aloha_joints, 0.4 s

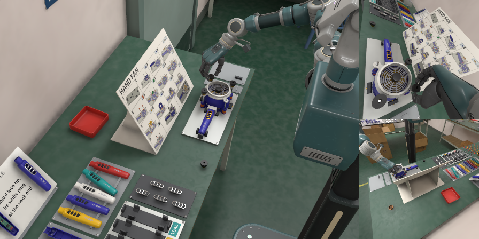R joints 76 83 -102 88 125 -41 -64, 469 -410 860, 0 0 -100, 69 73 0, 28, tips 14 25 124, 24 68 126, 6 68 125, -10 40 66, -21 39 60. Torso joints 715. Base. Camera 181 906 1963, 21 -66 -72, -94 -35 5
[1.324, 1.448, -1.774, 1.541, 2.188, -0.713, -1.117, 0.29, 0.014, 0.025, 0.124, 0.024, 0.068, 0.126, 0.006, 0.068, 0.125, -0.010, 0.040, 0.066, -0.021, 0.039, 0.060, 0.715, 0.000, 0.000, 0.000]

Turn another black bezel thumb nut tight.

[1.331, 1.206, -1.742, 1.175, 2.310, -1.315, -1.897, 0.29, 0.014, 0.025, 0.124, 0.024, 0.068, 0.126, 0.006, 0.067, 0.125, -0.010, 0.040, 0.066, -0.022, 0.039, 0.059, 0.716, 0.000, 0.000, 0.000]
